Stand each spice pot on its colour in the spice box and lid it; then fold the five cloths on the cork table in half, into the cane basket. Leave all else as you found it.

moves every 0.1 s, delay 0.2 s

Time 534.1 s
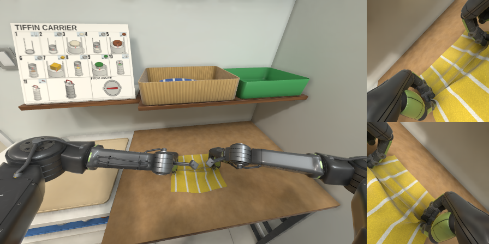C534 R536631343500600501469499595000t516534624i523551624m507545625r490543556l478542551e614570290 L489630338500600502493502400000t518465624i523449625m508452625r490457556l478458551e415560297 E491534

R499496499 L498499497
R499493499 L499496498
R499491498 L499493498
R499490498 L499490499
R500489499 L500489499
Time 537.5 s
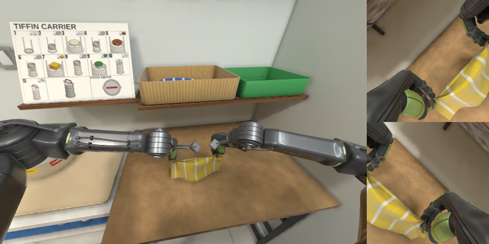C535 R535606341499600503468497595000t516534624i523551624m507546625r490543556l478542551e616561289 L489605335500600503494503400000t518463624i523448625m503454625r490457556l478458551e412546295 E491534

R499486497501499500500 L499487496501500500500e499490498
R498487496 L499487496
R499488497502500501500 L499489496501499500500
R499489497 L499490496
R499490497 L499490497
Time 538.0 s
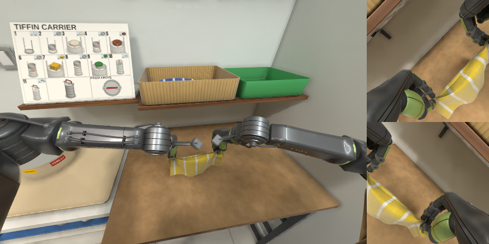C535 R535599340498600506468494595000t516534624i523551624m507546625r490543556l478542551e617559288 L489599334500600505495505400000t518463624i523448625m503454625r490457556l478458551e412542294 E491534

hold
L499498498
R499499499
hold
hold
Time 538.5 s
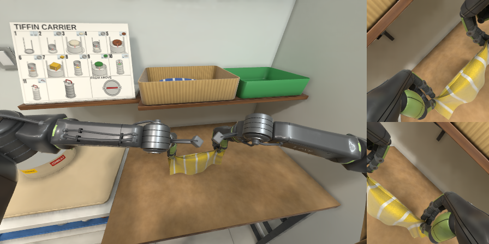C535 R535597340498600506468494595000t516534624i523551624m507546625r490543556l478542551e617558288 L489597333500600505495505400000t518463624i523448625m503454625r490457556l478458551e411541293 E491534

hold
L500499499501500499500
hold
L499499499500500500500
hold
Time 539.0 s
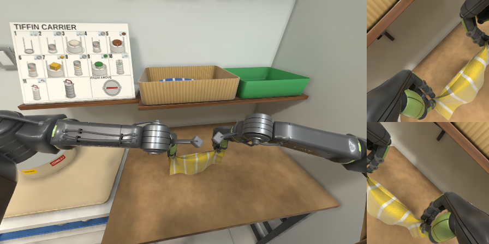C535 R535597339498600506468494595000t516534624i523551624m507546625r490543556l478542551e617558288 L489597333501600506495506400000t518463624i523448625m503454625r490457556l478458551e411541293 E491534

hold
hold
hold
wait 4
R498493498501500500500 L498494498501500500500
R498488496502500501500 L498489496502500500500
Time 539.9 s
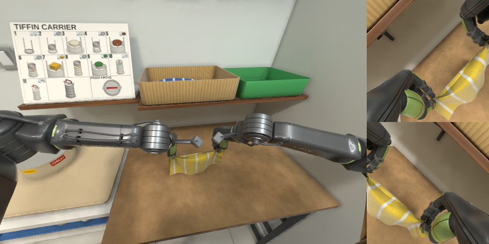C535 R535597339498600506468494595000t516534624i523551624m507546625r490543556l478542551e617558288 L489597333500600506495506400000t518463624i523448625m503454625r490457556l478458551e411541293 E491534

R497485494503500501500 L497485495502500500500
R497484494 L497484495503500500500
R497483495502500500500e500491500 L497483494503499499500
R496482494503500501500 L496482494503499499500
R496481493503501501500 L496481494503500500500
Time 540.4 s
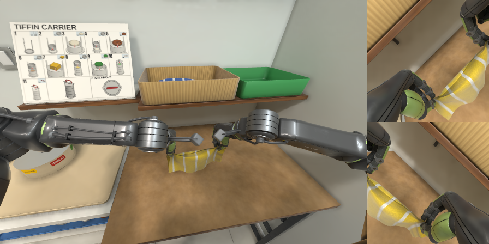C534 R534590338497599510468490594000t516534624i523551624m507546625r490543556l478542551e617556288 L488590331501599510496510401000t518463624i523448625m503454625r490457556l478458551e410537292 E491534

R497480494503501501500 L497480494503500500500e498486494
R496480494503500501500 L496480494503500500500
R496481494503500501500 L496482494503500500500
R496483494503500501500 L496483495503499500500
R497484494 L497484495502499500500
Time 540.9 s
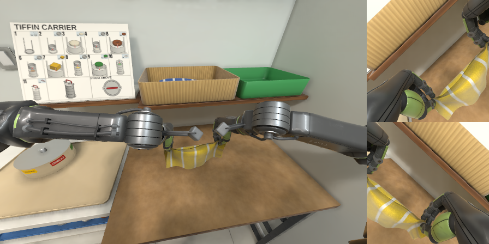C534 R532580335495599516469483594000t516534624i523551624m507546625r490543556l478542551e616552288 L486580328501599516496516401000t518463624i523448625m503454625r490457556l478458551e408531288 E491534

R497485495502500500500 L498486495502500500500
R497487496502501500500 L498488496502500500500
R498492497 L498492497
hold
hold
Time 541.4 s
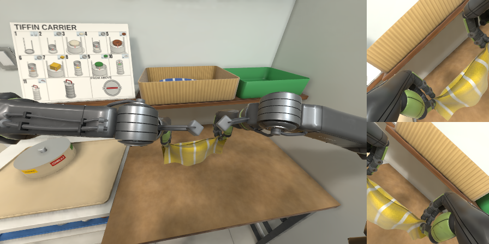C534 R531573333494598519470480593000t516534624i523551624m507546625r490543556l478542551e615550289 L485573327501598519497519402000t518463624i523448625m503454625r490457556l478458551e407528287 E491534

L499499499
hold
R499497498 L499498499
R499493498e501494498 L499493499e500493500
R499486499e501487498 L499486499e500486500
R499479499e501481499 L499480499e500481500
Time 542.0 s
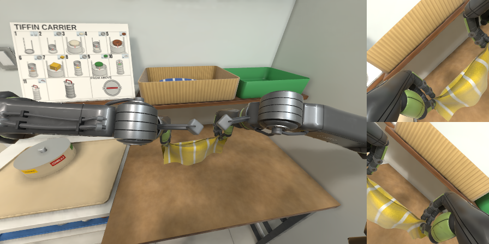C535 R532573333494598519470480593000t516534624i523551624m507546625r490543556l478542551e616549289 L485573327501598519497519402000t518463624i523448625m503454625r490457556l478458551e407528286 E491534

R499475499e500479500 L499475499e500479499
R499476499e500481500 L499476499e500480499
R499481499e500483500 L499481498e500482500
R499482499e501483499 L499482498e500482501
R499479498e501481499 L499479499e500480500
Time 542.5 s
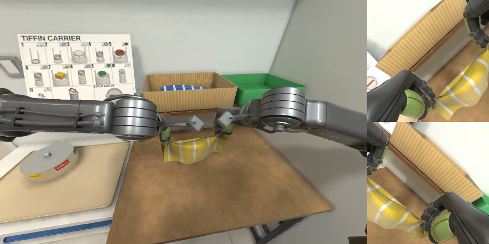C534 R532571333494598519470480593000t516534624i523551624m507546625r490543556l478542551e615549289 L485571327501598519497519402000t518463624i523448625m503454625r490457556l478458551e407527286 E491534

R499479498e501481499 L499479499e500481500
R499480499e500482500 L499480498e500482500
R499482499e500483500 L499482498e500483501
R499481499e501482500 L499481499e500482501
R499479499e501481499 L499480499e500480500
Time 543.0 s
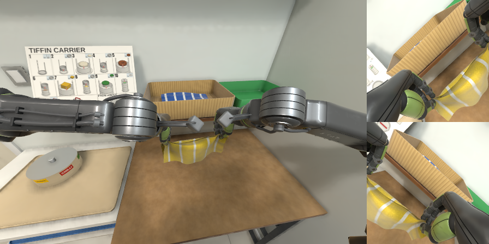C534 R532571333494598519470480593000t516534624i523551624m507546625r490543556l478542551e615549289 L485571327501598519497519402000t518463624i523448625m503454625r490457556l478458551e407527286 E491534

R499479498e501481499 L499480499e500481500
R499482498e501483499 L499482498e500482501
R499486498e501484499 L499486498e500483502
R499492499e502489499 L499492499
R499497499e502496499
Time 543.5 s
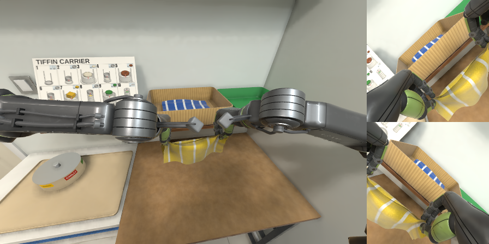C535 R532573333494598519470480593000t516534624i523551624m507546625r490543556l478542551e616550289 L485573327501598519497519402000t518463624i523448625m503454625r490457556l478458551e407527286 E491534

Re501501500
hold
L499498498501500500500
hold
L499499499
